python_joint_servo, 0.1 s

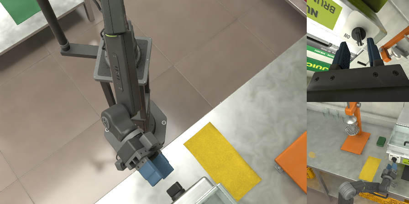R joints -15 6 136 -36 -59 -24, 430 172 244, 70 71 1, -50 50 -71, 38. Camera 538 166 999, -36 -4 -93, -11 99 0
arm.servo_j([-0.267, 0.113, 2.382, -0.624, -1.029, -0.427])
arm.gripper.move(0.038)

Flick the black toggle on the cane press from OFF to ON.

arm.servo_j([-0.312, 0.158, 2.315, -0.582, -0.993, -0.439])
